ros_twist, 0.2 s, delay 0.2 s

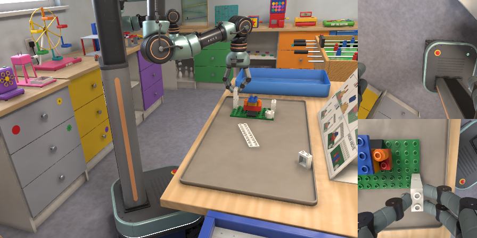R 326 -265 854, -3 2 -100, -81 58 3, 10, tips 0 -14 144, 12 13 146, -12 12 146. L 242 280 863, 0 0 -100, 0 -100 0, 126, tips 0 75 145, 12 -74 147, -12 -74 147. Base. Camera -180 -1224 1222, 24 88 -42, 95 -29 -6

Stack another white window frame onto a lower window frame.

right_twist: {linear: {x: -0.002, y: 0.006, z: -0.010}, angular: {x: 0.00, y: 0.00, z: 0.00}}
right_gripper: {position: 0.000}
right_thumb: {thumb_x: 0.000, thumb_y: 0.000, thumb_z: 0.000}
right_index: {index_x: 0.000, index_y: 0.000, index_z: 0.000}
right_middle: {middle_x: 0.000, middle_y: 0.000, middle_z: 0.000}
left_twist: {linear: {x: 0.000, y: 0.000, z: 0.000}, angular: {x: 0.00, y: 0.00, z: 0.00}}
left_gripper: {position: 0.126}
left_thumb: {thumb_x: 0.000, thumb_y: 0.000, thumb_z: 0.000}
left_index: {index_x: 0.000, index_y: 0.000, index_z: 0.000}
left_middle: {middle_x: 0.000, middle_y: 0.000, middle_z: 0.000}
cmd_vel: {linear: {x: 0.000, y: 0.000}, angular: {z: 0.00}}
